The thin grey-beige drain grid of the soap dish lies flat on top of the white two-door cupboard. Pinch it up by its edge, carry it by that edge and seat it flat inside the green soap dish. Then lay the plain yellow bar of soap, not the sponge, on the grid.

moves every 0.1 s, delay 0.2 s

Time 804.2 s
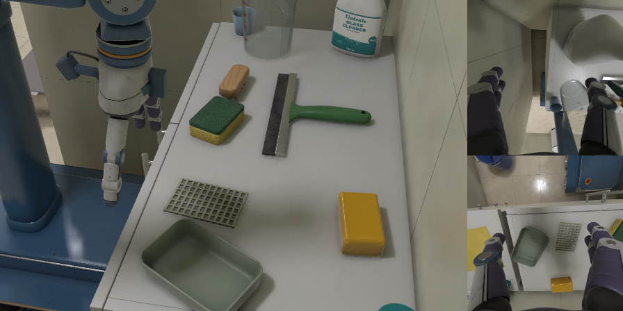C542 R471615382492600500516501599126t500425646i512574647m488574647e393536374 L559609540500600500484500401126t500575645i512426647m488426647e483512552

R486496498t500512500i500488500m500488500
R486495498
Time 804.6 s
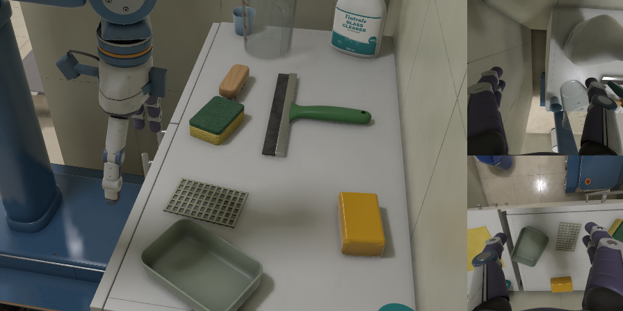C542 R471615382492600500516501599118t500432646i512567647m488567647e393536374 L559609540500600500484500401126t500575645i512426647m488426647e483512552

Rt500506500i500489500m500489500
Rt500506500i500488500m500488500
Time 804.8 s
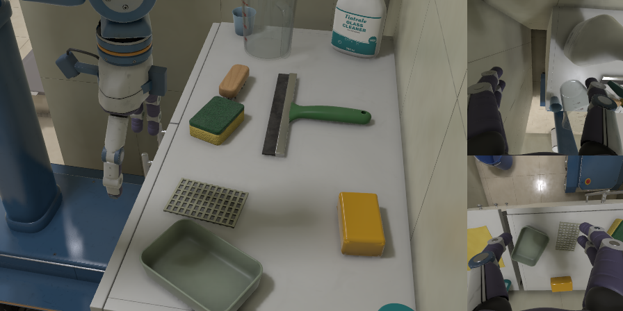C542 R471614382492600500516501599105t500438646i512560647m488560647e393536374 L559609540500600500484500401126t500575645i512426647m488426647e483512552

Rt500506500i500488500m500488500
Rt500507500i500488500m500488500
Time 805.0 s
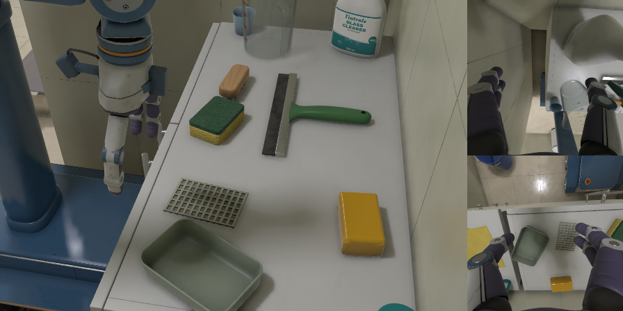C542 R471614382492600500516501599095t500442646i512554647m488554647e393536374 L559609540500600500484500401126t500575645i512426647m488426647e483512552

R484497499t500508500i500488500m500488500
R483497499501500501500t500509500i500488500m500488500
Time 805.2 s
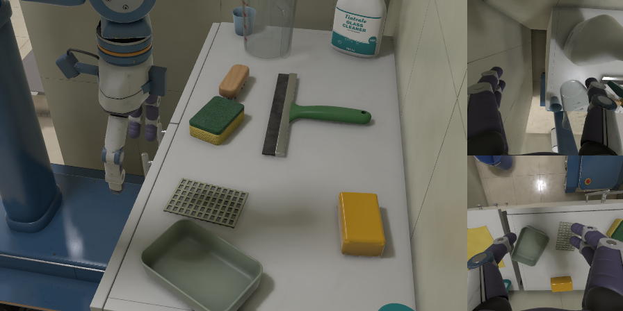C542 R471614382492600500516501599084t500445646i512546647m488546647e393536374 L559609540500600500484500401126t500575645i512426647m488426647e483512552

R483497499t500509500i500488500m500488500
Rt500509500i500488500m500488500
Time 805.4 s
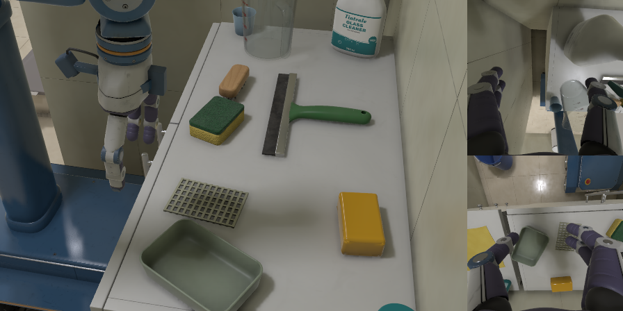C542 R471614382492600500516501599072t500450646i512539647m488539647e393537374 L559609540500600500484500401126t500575645i512426647m488426647e483512552

Rt500509500i500488500m500488500
Rt500511500i500488500m500488500
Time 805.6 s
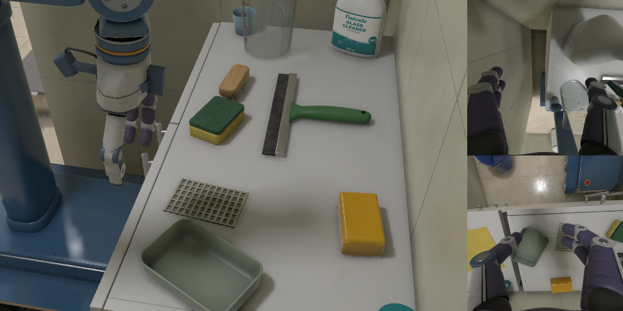C542 R470614382491600500516501599060t500455646i512533647m488533647e392538373 L559609540500600500484500401126t500575645i512426647m488426647e483512552

Rt500512500i500488500m500488500
Rt500512500i500489500m500489500
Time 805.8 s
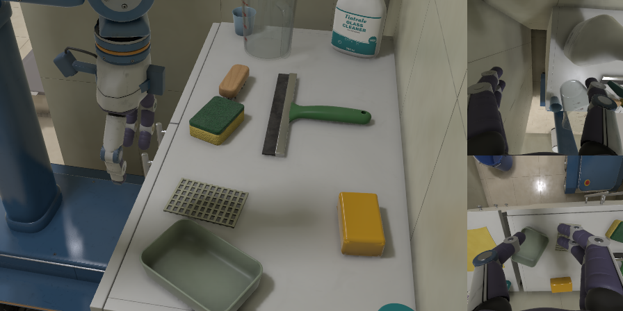C542 R470614382491600500516501599047t500461646i512526647m488526647e392538373 L559609540500600500484500401126t500575645i512426647m488426647e483512552

Rt500512500i500495500m500495500
R486499497499499499500t500513500i500495500m500495500
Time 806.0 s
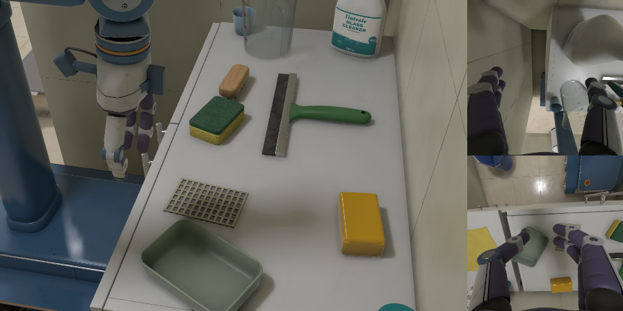C542 R470614382491600500516501599033t500468646i512519647m488519647e392538373 L559609540500600500484500401126t500575645i512426647m488426647e483512552

R491500493497496498500t500513500
R497501487495491495500t500503499i500495499m500495499
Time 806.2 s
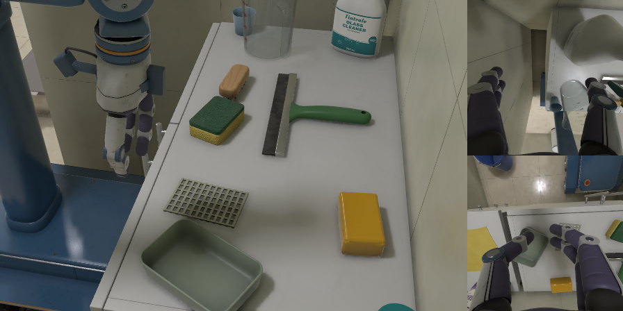C542 R470614382491600500516501599022t500475646i512515647m488515647e392538373 L559609540500600500484500401126t500575645i512426647m488426647e483512552

R504502482492485493500t500512495i500489496m500489496
R511502479488479491500t500505499i500497499m500497499
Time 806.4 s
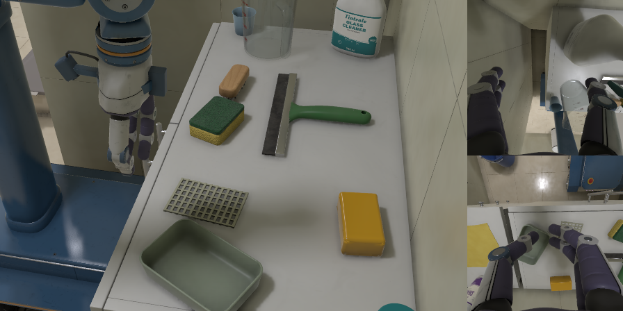C542 R472615380493600497512504599013t500483646i512513647m488513647e393537373 L559609540500600500484500401126t500575645i512426647m488426647e483512552

R519501477485472489500t500512496i500493497m500493497
R527500479483465488500t500498502i500506502m500506502
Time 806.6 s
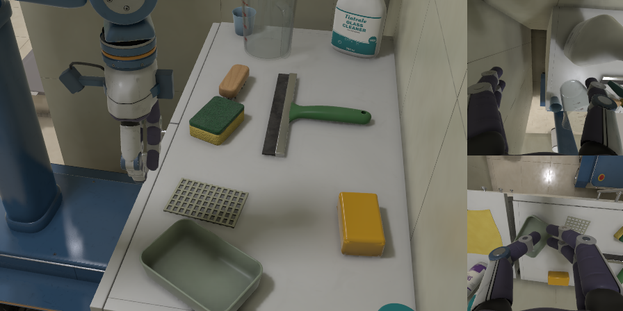C542 R476616376500599490500510599003t500487643i512508645m488508645e393535374 L559609540500600500484500401126t500575645i512426647m488426647e483512552

R534499484481458489500t500496502
R540498494479450489500
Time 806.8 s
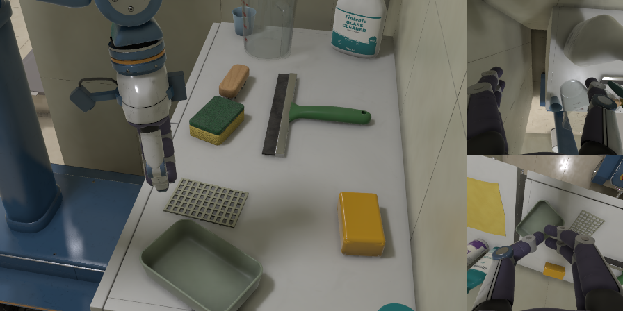C542 R483616371512597480480522595000t500492643i512506644m488506644e396532375 L559609540500600500484500401126t500575645i512426647m488426647e483512552

R543499508478444491500
R543502525477437493500
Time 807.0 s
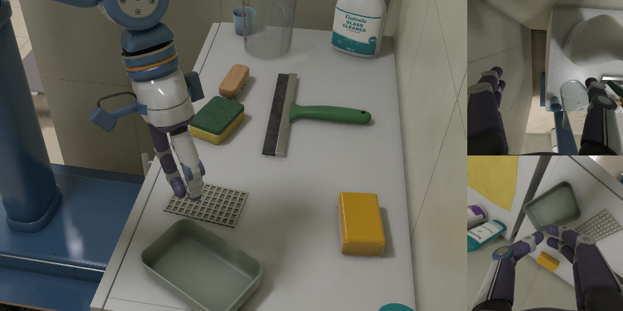C542 R493616368527592472453538580005t500488645i512511646m488511646e399527376 L559609540500600500484500401126t500575645i512426647m488426647e483512552

R540504538476431495500
R537501541473427497500
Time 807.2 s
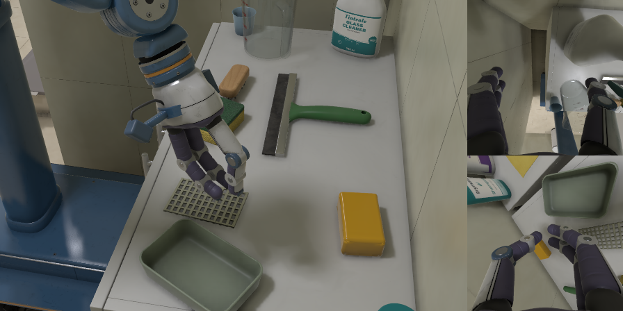C542 R504616371544586473429552547008t500487645i512512646m488512646e405523378 L559609540500600500484500401126t500575645i512426647m488426647e483512552

R531496534469428497500
R522494529467431497500
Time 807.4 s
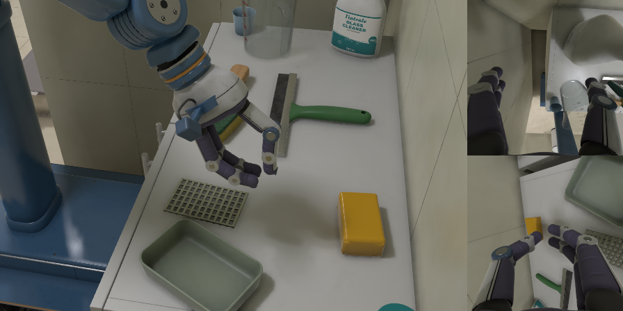C542 R514618381558580484419558497009t500486645i512512646m488512646e412519381 L559609540500600500484500401126t500575645i512426647m488426647e483511552

R510498528468431499500
R497506525469430505500
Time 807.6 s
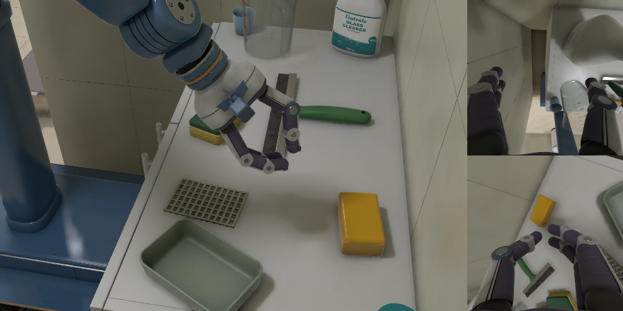C542 R522617388564577498435553446009t500486645i512512646m488512646e420515385 L559609540500600500484500401126t500575645i512426647m488426647e483511552

R486512520469432511500
R478514513471438513500
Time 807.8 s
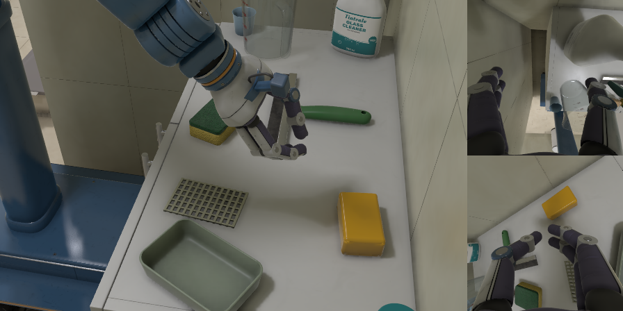C542 R525619395562578511472536411009t500486645i512512646m488512646e426514389 L559609540500600500484500401126t500575645i512426647m488426647e483511552

R474516508475442513500
R472516500478447514500
